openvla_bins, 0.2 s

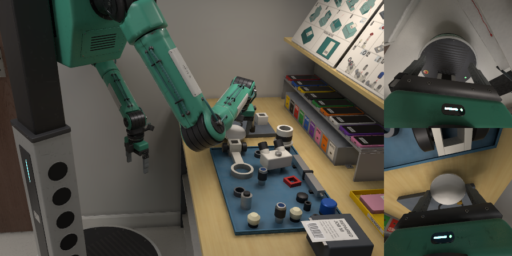R 167 12 1484, -6 74 67, -99 2 -10, 88. L -234 157 1624, -2 90 43, 68 33 -66, 110. Base. Camera 1494, 2 -90 -43

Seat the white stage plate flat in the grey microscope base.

117 108 128 121 123 123 182 128 128 128 128 128 128 255 128 128 128
